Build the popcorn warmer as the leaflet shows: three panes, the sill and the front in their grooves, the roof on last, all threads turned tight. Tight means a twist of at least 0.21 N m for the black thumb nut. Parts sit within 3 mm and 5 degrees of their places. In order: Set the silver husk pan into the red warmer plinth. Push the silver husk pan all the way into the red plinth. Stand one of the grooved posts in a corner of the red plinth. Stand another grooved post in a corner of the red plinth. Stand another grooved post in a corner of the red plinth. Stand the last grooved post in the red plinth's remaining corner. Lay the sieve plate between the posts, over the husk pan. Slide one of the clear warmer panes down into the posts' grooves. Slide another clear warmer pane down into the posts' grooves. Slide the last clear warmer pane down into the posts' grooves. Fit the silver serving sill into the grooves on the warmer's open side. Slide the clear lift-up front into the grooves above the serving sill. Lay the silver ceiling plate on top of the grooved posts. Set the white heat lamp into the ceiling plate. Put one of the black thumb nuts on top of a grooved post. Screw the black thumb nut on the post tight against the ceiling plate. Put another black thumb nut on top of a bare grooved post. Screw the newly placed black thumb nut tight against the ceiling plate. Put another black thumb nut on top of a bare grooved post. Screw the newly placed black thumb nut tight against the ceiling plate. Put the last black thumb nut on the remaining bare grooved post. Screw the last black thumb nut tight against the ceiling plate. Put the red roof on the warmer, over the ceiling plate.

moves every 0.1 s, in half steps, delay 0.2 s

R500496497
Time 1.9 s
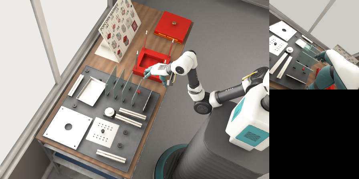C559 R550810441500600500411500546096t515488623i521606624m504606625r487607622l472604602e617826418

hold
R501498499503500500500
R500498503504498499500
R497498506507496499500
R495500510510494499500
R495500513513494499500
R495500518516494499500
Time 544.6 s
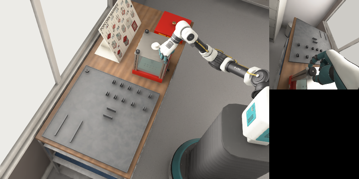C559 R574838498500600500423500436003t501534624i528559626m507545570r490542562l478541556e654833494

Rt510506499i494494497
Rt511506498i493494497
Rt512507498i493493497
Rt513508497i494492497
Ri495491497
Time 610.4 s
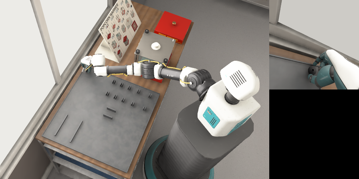C559 R451891512499600501428499569014t515531624i515576626m506544574r490540566l478539559e549833475

hold
Rt500504500
Rt500504500
Rt500504500
Rt500504500
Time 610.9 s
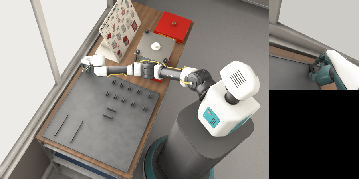C559 R451891512499600501428499569009t515536625i515576626m506544574r490540566l478539559e549833475

Rt500502499i501494499
Rt500507497i501488498m500500498r500501498l501500498
Rt501512495i502483497m500500497r500500497
R507500496t501512495i502482496m500500497l501500497
R507492496i502483497m500500497r500500497
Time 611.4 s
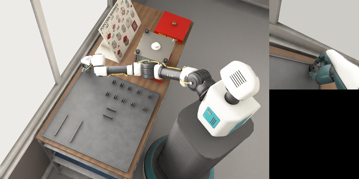C559 R451891512499600501428499569006t515539624i515576626m506544572r490540564l479540558e549833475

R507482496t501510496m500500497r500500497l500500498
R504464499499502499500t501512496m500500497r500500497l500500498
R504450499i501486497m500500497r500500497l500500498
R504456499
R504468499m500500497r500501497l500501498
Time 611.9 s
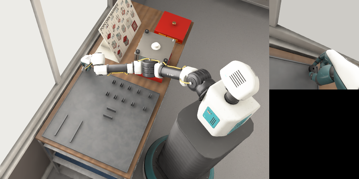C559 R451885512500600500429500570006t515537624i515573625m506544568r491540560l479540555e550831479

R504482499
Rm500500497l500501498
Rm500501498r499501499l500501498
hold
hold
R505486490497496500500m500501499r500501499
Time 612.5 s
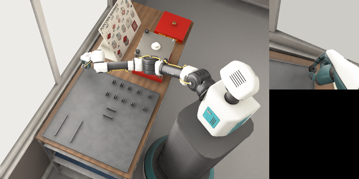C559 R452882512500600500429500570007t515537624i514573625m506545563r490541557l478541551e550829481

R503476477496492498500
R505460459493486496500
R506448442489480494500
R506432425486472491500
R505424412483466491500
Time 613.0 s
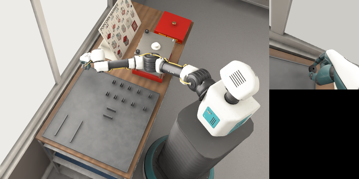C559 R452875504503600495423505563007t515537624i514573625m506545562r490542556l478541551e552825486

R505418410485462492500
R505420410485460492500
R506418407486458494500
R504418405486454497500
R506418407487452498500
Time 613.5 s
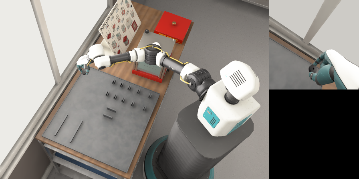C559 R453856481513598485407517532007t515537624i514573625m506545562r490542556l478541551e550815489

R506420407489452500500
R507422405491450503500
R507422405494450505500
R506422407496448507500
R505422410497448508500
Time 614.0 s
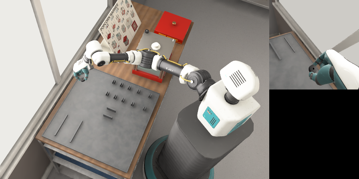C559 R454836457519597485402517488007t515537624i514573625m506545562r490542556l478541551e542817479

R505432421497454508500
R506442434498462507500
R506458453500472506500
R506472472498482504500
R506486486
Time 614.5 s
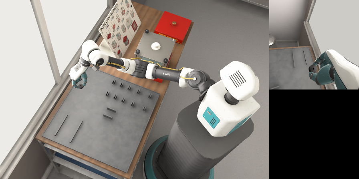C559 R454820438517598490413511452007t515537624i514573625m506545562r490542556l478541551e531817462

R504492496
hold
hold
hold
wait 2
R504498502
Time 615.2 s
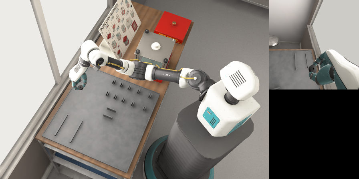C559 R454819436517598490415509449007t515537624i514573625m506545562r490542556l478541551e530816461

hold
hold
hold
B498500499
B491499494
B482497487
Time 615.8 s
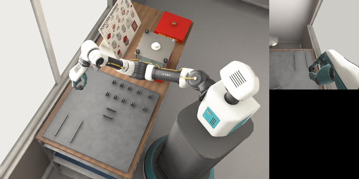C559 R454819437517598490415510449007t515537624i514573625m506545562r490542556l478541551e531816461

B472496479
R510494507 B463495473
B455494467
B448493462
B442493458
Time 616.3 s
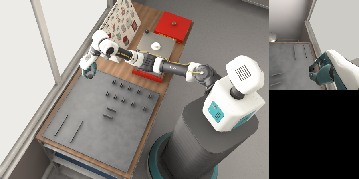C559 R472819462516598489411509456007t515537624i514573625m506545562r490542556l478541551e550816481

B438492454
B435492452
B432492450
B432492451
B432492450
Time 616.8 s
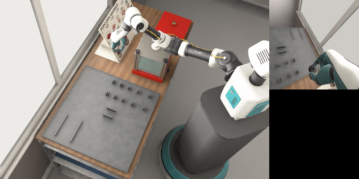C559 R513819509514598486404509472007t515537624i514573625m506545562r490542556l478541551e593816514

B435493452
B439493455
B443493458
B450494463
B457495468
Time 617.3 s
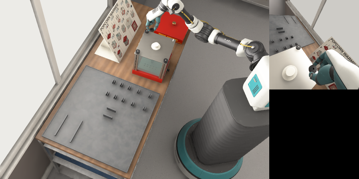C559 R564819548511598484401509490007t515537624i514573625m506545562r490542556l478541551e642816538

R496498496501500499500 B465495474
B474496481
B484497488
B493499495
R494500497
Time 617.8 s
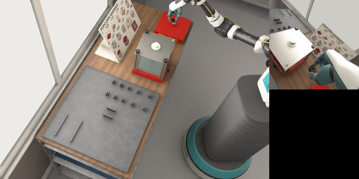C559 R592819565509598483400509499007t515537624i514573625m506545562r490542556l478541551e668816547

hold
hold
hold
hold
hold
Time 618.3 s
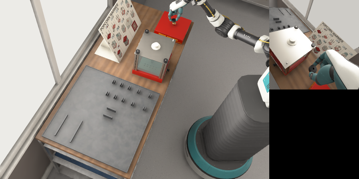C559 R591819565510598483401510499007t515537624i514573625m506545562r490542556l478541551e669816548

hold
hold
R502498490501494501500
R503500483503488503500
R505504470504478507500
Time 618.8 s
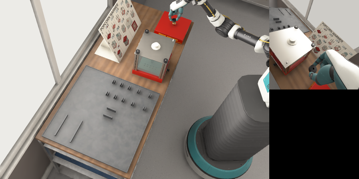C559 R591819564510598484400509497007t515537624i514573625m506545562r490542556l478541551e669816548

R504508458505468509500
R503510445507458510500
R502512438507452513500
R503514436507450513500
R505516438507452513500
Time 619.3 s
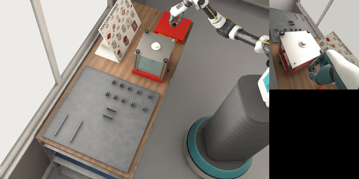C559 R591822554506599492406502467007t515537624i514573625m506545562r490542556l478541551e672820548

R504518446507460510500
R504522458505468509500
R502522473503480506500
R502522484500488503500
R502516493
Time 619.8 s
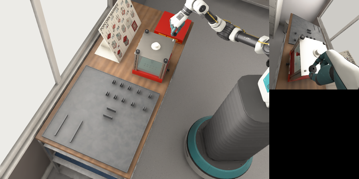C559 R591828542499600498421498438007t515537624i514573625m506545562r490542556l478541551e674825547

R502510496
hold
hold
Rt500514495r500501499
R503496497501500501500
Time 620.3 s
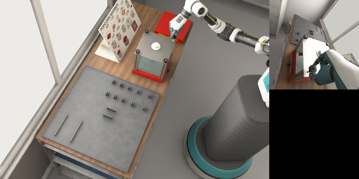C559 R591832541498600498423497437007t515537624i514573625m506545562r490542556l478541551e675826547

hold
hold
R501496499
hold
hold
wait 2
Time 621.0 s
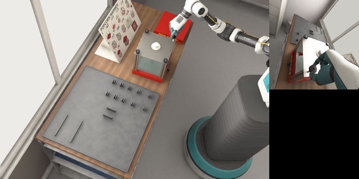C559 R591832541498600498423497437007t514537624i514573625m506545562r490543556l478541551e675826547

hold
R503498497
R504500499
R504504499
R504506499
R504508499
R504508499
R503508497
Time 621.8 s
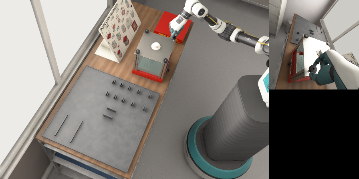C559 R591834541498600498423497437007t514537624i514573625m506545562r490543556l478541551e677826548

R503506497
R501508499
R501508499
R503508497t502514495
R503506497
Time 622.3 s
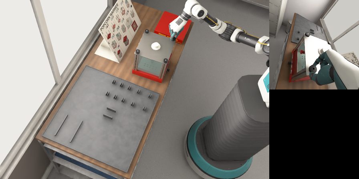C559 R591837542498600498423497437007t514537624i514573625m506545562r490543556l478541551e678828548

R503502497
R503496497
hold
hold
hold
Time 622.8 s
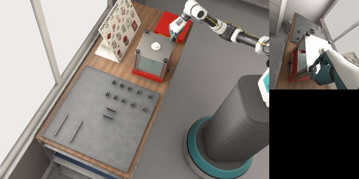C559 R591838542498600498423497437007t514538624i514573625m506545562r490543556l478541551e678828548

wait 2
Rt502513496i502487498
Rt501506498i501494499
Rt500499500i500501500
Rt500498500i500502500
Rt500496500i500504500
Rt500485500i500507500m500499503r500498502l500499501
Rt501484500i501505500m500499506r500499504l500499503
Rt501488500i501500500r500497505l501497504
Ri501494500m500500506r500499506l501499506
Ri500493500m500500505l500500504
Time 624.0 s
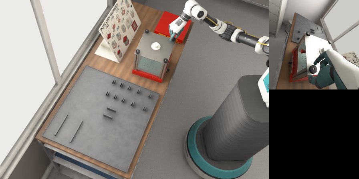C559 R592838541498600498423497437025t514523624i515581625m506544566r490541558l478540553e678828548

Rm500499505r500500504l500500503
Ri500498500l500500502
Rm500500502r500500502
R500496497m500500501
Rr500500501
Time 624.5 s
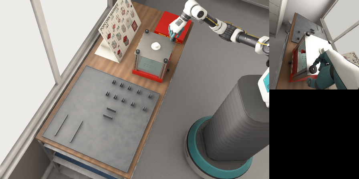C559 R591838541498600498423497437024t515520624i515575625m506543573r490540565l478539559e678828548

R497498494501500499500
R495498491503500497500
R493498490503500497500l500500501
R496498493503500497500
R499498496
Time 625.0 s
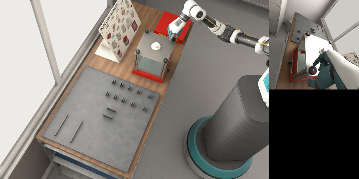C559 R590838540499600499423499437024t515520624i515574625m506543574r490540566l478539559e675829545

hold
R503496497
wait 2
Rt500504500i500495500
hold
Rt500504500i500495500
